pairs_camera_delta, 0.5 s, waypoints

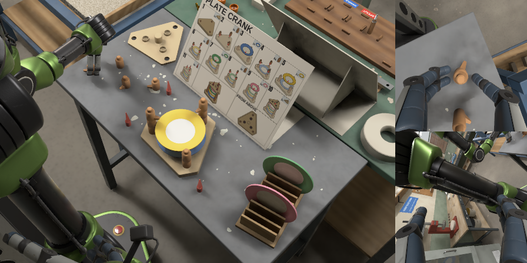R -188 158 613, -76 -30 58, 51 28 81, 126, tips 0 -75 146, 12 74 147, -12 74 147. L -360 -223 1505, -25 58 77, -23 -81 53, 38, tips 0 28 145, 12 -27 146, -12 -27 147. Base. Camera 2019, 0 -55 -84

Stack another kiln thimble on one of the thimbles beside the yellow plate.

R: position x=+0 y=+0 z=+0 | L: position x=-1 y=+1 z=+2 rotation rx=+0.1 ry=+0.1 rz=+0.0 grip=-9 thumb thumb_x=+0 thumb_y=-5 thumb_z=+0 index index_x=+0 index_y=+4 index_z=+0 middle middle_x=+0 middle_y=+4 middle_z=+0 | base forward=+0 left=+0 turn_left=+0.0
